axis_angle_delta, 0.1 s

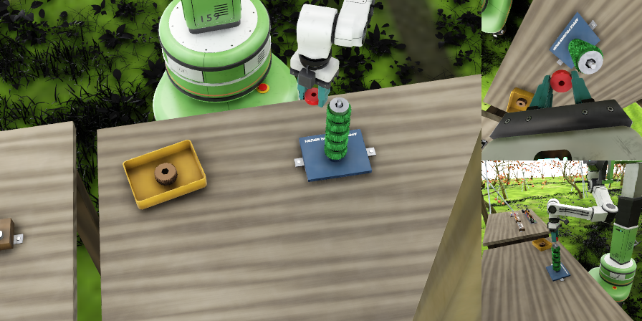R 761 147 236, 0 0 -100, 66 75 0, 38. Base. Camera 1765 -123 1522, -56 5 -83, 18 98 -6

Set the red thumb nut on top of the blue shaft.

position: 0.6 1.6 1.4; rotation: 0.00 0.00 1.00 9.2; gripper: 3.2
base: 0.0 0.0 0.0
